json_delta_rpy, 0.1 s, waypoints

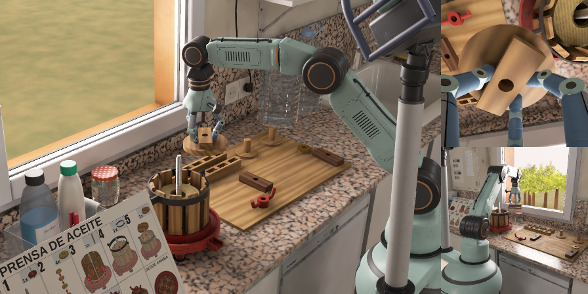R 566 174 256, -5 -2 -100, 73 68 -5, 36, tips 0 -35 147, 17 13 144, -18 12 144. Base. Camera -494 1439 1060, 55 -70 -45, -77 -63 4

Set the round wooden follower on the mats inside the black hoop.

{"arm": {"position": {"x": -0.5, "y": 39.0, "z": 35.4}, "rotation": {"roll": -0.3, "pitch": -1.0, "yaw": -16.8}, "grip": 0.15, "thumb": {"thumb_x": 0.0, "thumb_y": 22.2, "thumb_z": -6.6}, "index": {"index_x": 1.0, "index_y": -14.1, "index_z": -2.6}, "middle": {"middle_x": -1.6, "middle_y": -14.0, "middle_z": -2.5}}, "base": {"forward": 0.0, "left": -0.5, "turn_left": 0.0}}
